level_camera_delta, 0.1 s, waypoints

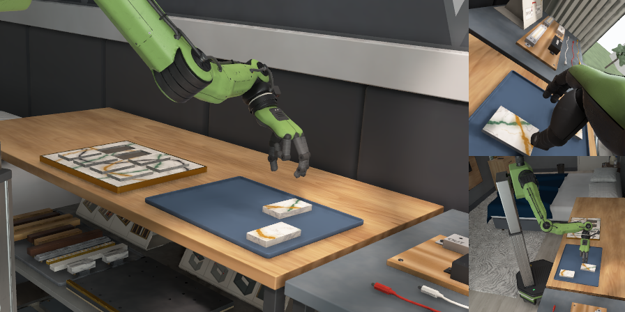R 137 407 1408, 5 100 -7, 67 -9 -74, 62, tips 15 8 124, 24 85 126, 6 86 125, -10 40 66. Base. Camera 518, 1 26 96, 100 -5 0

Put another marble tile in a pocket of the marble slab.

R501527500501501500500t500499500i500500500m500500500r500501499 B500500500
